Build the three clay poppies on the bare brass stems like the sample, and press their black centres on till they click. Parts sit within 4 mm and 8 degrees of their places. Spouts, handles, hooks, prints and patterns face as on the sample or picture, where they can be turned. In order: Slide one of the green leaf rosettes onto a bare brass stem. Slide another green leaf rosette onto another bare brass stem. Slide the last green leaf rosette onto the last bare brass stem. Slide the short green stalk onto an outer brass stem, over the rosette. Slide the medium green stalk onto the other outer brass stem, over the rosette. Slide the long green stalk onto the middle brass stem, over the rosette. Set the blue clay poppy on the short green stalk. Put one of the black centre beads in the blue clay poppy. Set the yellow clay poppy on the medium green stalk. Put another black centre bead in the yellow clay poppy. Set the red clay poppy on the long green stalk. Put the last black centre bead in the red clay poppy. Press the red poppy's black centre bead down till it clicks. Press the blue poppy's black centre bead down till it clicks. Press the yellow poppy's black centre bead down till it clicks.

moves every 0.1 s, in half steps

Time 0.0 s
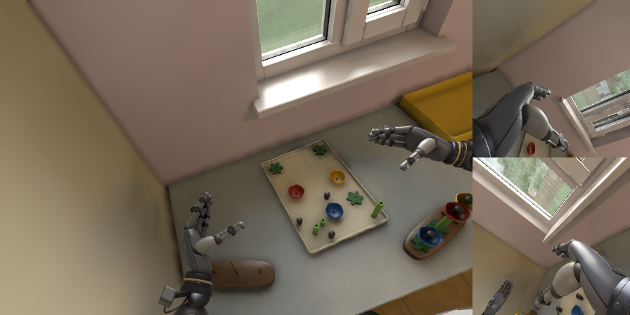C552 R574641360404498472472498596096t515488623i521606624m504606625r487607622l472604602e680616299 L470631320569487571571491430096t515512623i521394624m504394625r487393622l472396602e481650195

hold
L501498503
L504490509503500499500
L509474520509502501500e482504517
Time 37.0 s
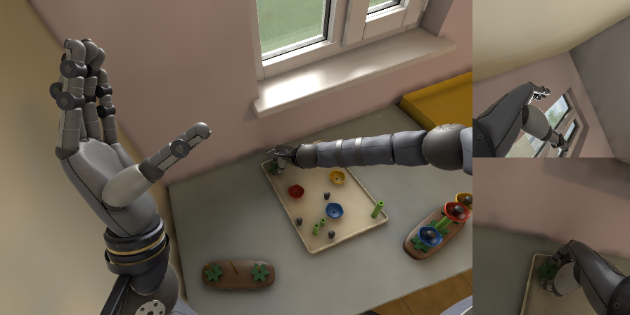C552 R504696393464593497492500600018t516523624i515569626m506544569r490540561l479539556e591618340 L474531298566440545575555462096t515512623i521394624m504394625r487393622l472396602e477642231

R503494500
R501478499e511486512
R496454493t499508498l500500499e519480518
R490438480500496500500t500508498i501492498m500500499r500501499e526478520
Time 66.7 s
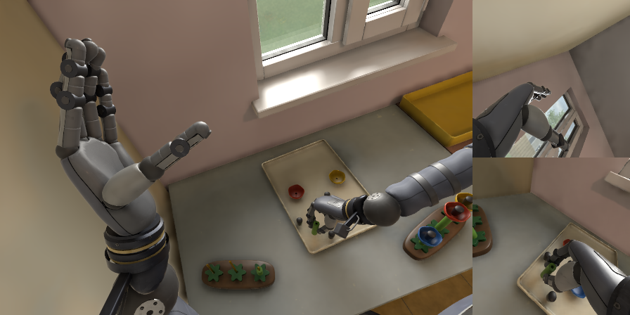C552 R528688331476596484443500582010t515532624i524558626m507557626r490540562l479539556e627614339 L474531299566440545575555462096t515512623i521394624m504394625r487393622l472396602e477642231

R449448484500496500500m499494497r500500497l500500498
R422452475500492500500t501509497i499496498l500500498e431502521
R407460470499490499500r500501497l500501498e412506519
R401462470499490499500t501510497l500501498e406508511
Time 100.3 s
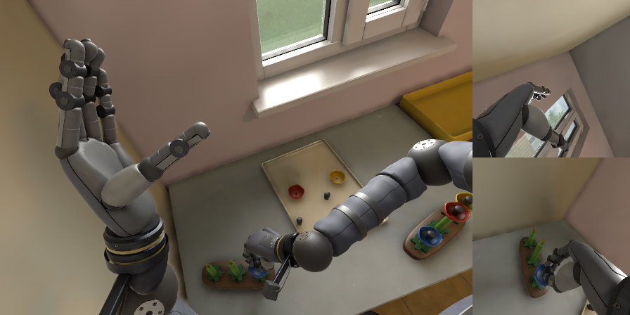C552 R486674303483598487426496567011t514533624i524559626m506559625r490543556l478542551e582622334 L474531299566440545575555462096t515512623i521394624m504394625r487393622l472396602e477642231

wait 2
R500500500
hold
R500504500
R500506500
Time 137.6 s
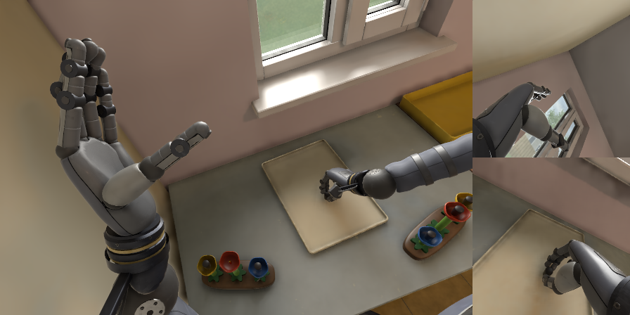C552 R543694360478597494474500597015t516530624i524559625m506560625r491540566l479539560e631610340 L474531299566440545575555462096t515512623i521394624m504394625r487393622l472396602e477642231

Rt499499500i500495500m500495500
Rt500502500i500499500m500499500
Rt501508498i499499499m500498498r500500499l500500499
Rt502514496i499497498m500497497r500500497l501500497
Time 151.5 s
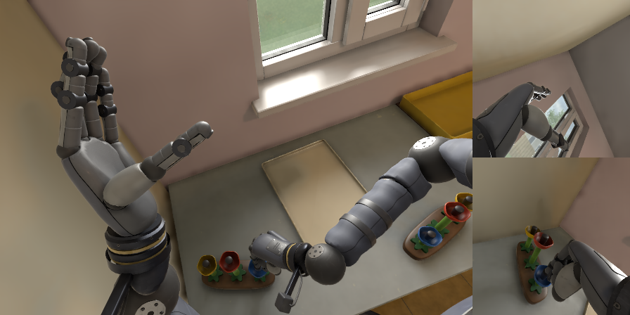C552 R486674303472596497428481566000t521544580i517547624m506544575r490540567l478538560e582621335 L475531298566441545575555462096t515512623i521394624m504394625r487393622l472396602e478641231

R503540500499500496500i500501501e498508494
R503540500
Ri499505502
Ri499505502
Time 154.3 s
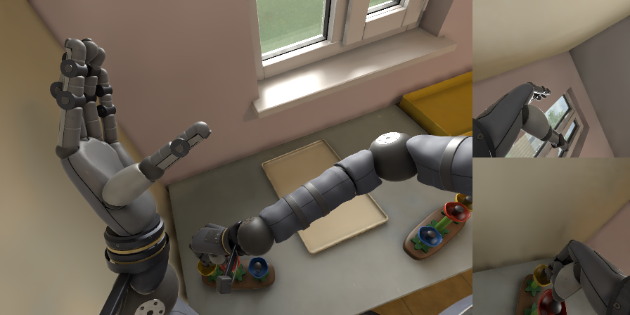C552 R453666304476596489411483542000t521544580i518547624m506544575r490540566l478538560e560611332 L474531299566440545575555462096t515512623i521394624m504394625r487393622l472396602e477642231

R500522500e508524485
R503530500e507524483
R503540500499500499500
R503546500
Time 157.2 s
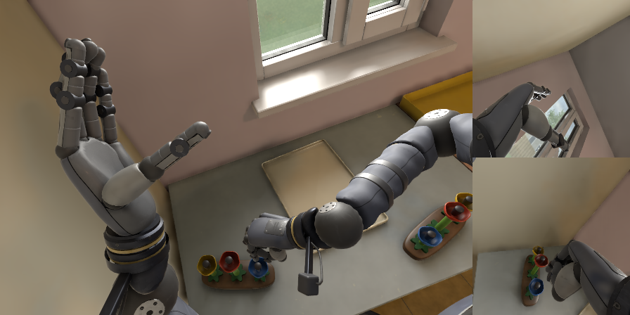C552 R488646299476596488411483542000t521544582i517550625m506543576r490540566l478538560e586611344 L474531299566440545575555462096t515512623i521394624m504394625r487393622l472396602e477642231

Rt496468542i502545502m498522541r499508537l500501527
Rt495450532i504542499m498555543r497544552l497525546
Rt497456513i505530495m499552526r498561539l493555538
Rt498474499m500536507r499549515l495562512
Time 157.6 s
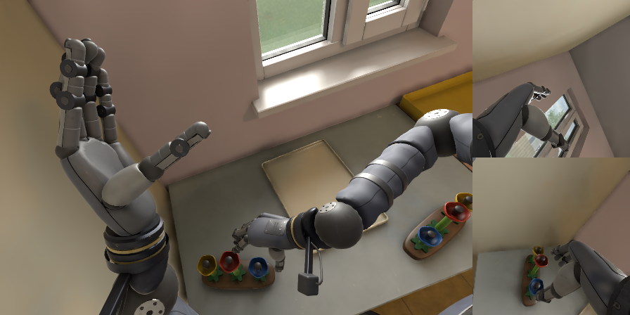C552 R488646299476596488411483542088t516495625i520600626m504595626r488589624l473578610e586611344 L474531299566440545575555462096t515512623i521394624m504394625r487393622l472396602e477642231

Rt499489498m500517500r500526500l498536497
Rr500512498l501513495
Rl500506497
hold
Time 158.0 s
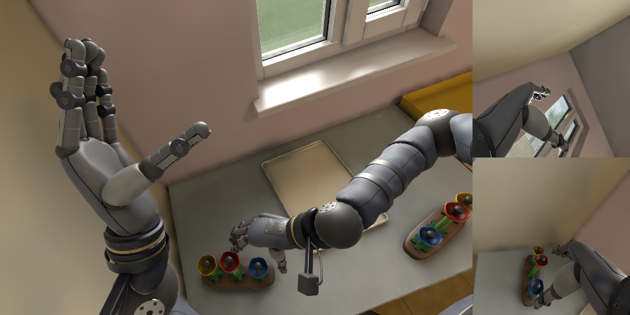C552 R488646299476596488411483542096t515488623i521601626m504607625r488607622l472603603e586611344 L474531299566440545575555462096t515512623i521394624m504394625r487393622l472396602e477642231

hold
hold
hold
hold
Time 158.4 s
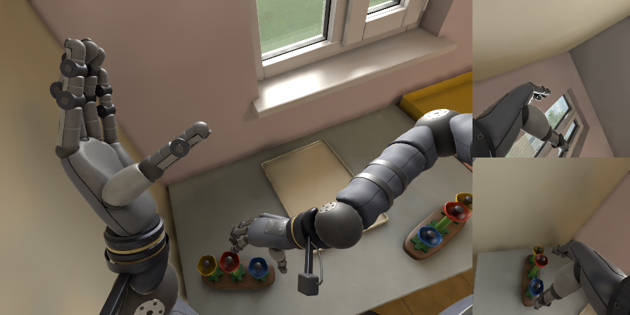C552 R488646299476596488411483542096t515488623i521601626m504607625r488607622l472604602e586611344 L474531299566440545575555462096t515512623i521394624m504394625r487393622l472396602e477642231

hold
hold
hold
hold
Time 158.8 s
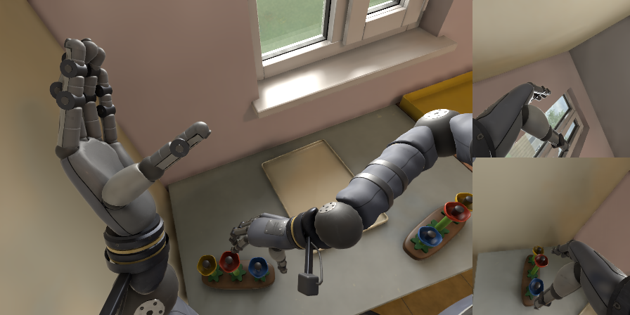C552 R488646299476596488411483542096t515488623i521601626m504607625r488607622l472604602e586611344 L474531299566440545575555462096t515512623i521394624m504394625r487393622l472396602e477642231

done
